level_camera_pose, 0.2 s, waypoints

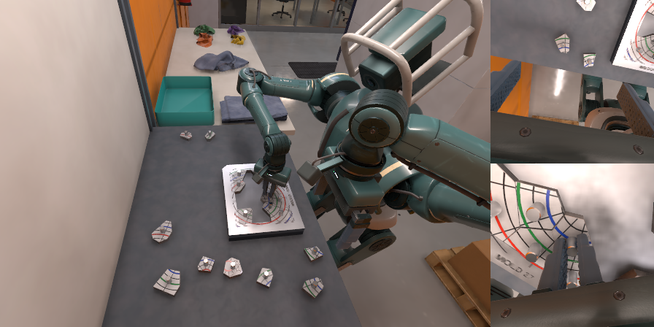R 120 640 555, 0 100 0, -90 1 43, 13. L 183 369 273, 0 100 0, -13 0 99, 110. Base. Camera 693, 4 68 74, 100 -6 0
R530660389500600500410501543013 L546592318500600500487500599110 B500500500

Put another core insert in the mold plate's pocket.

R530661389500600500410501543000
